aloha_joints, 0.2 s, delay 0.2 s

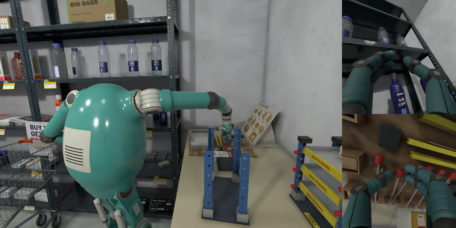R joints 80 60 -95 48 108 -60 -37, 588 -473 53, 13 -3 -99, 77 63 8, 22, tips 0 -20 145, 12 19 147, -12 19 147. L joints -14 47 -22 127 36 63 51, 286 249 322, 50 -26 83, -5 -96 -27, 15, tips 0 17 145, 12 -15 146, -12 -15 146. Torso joints 481. Base. Camera -691 -736 539, 86 47 -21, 47 -88 -3
[-0.250, 0.826, -0.377, 2.225, 0.628, 1.092, 0.895, 0.12, 0.000, 0.017, 0.145, 0.012, -0.015, 0.146, -0.012, -0.015, 0.146, 1.402, 1.054, -1.655, 0.839, 1.885, -1.045, -0.651, 0.17, 0.000, -0.020, 0.145, 0.012, 0.019, 0.147, -0.012, 0.019, 0.147, 0.481, 0.000, 0.000, 0.000]

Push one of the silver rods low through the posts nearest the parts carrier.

[-0.250, 0.826, -0.377, 2.225, 0.628, 1.092, 0.895, 0.12, 0.000, 0.017, 0.145, 0.012, -0.016, 0.146, -0.012, -0.016, 0.146, 1.391, 1.034, -1.648, 0.801, 1.891, -1.047, -0.673, 0.18, 0.000, -0.020, 0.145, 0.012, 0.019, 0.147, -0.012, 0.020, 0.147, 0.481, 0.000, 0.000, 0.000]
